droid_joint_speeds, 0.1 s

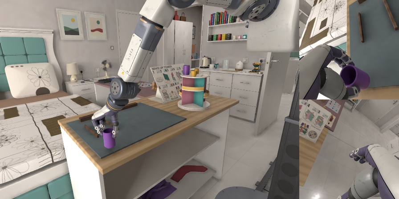R joints 108 96 -66 129 -86 92 -146, 370 -390 542, 0 0 -100, 100 0 0, 96, tips 15 -12 123, 21 106 124, 4 106 125, -13 107 122, -28 104 102. L joints 50 95 -116 78 96 9 19, 275 715 87, 0 0 -100, -86 -50 0, 38, tips 15 -20 124, 25 -73 126, 6 -72 125, -10 -42 56, -22 -41 51. Torso joints 857. Base. Camera -324 876 403, 82 -49 -29, -51 -86 -3

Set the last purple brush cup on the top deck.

[0.00, 0.01, 0.00, 0.00, 0.00, -0.01, -0.01, 0.00, 0.000, 0.000, 0.000, 0.000, 0.000, 0.000, 0.000, 0.000, 0.000, 0.000, 0.000, 0.000, 0.000, 0.000, 0.000, 0.07, 0.29, 0.22, 0.25, -0.76, -0.23, 0.42, 0.76, 0.000, 0.000, 0.000, 0.000, 0.000, 0.000, 0.000, 0.000, 0.000, 0.000, 0.000, 0.000, 0.000, 0.000, 0.000, 0.001, 0.000, 0.000, 0.00]
